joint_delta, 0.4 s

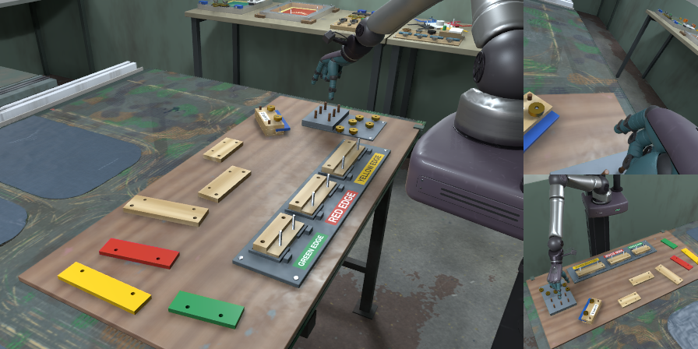R joints 58 66 33 72 -25 10 4, 634 -367 115, 17 17 -97, 86 -50 6, 72, tips 15 -12 123, 16 106 124, 6 44 74, -10 40 66, -21 39 59. Torso joints 777. Base. Camera -96 808 602, 55 -67 -50, -77 -64 1

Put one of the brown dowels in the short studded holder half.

R559523569438428587333499t500501501i500500500m500500500l499500499 B500500500
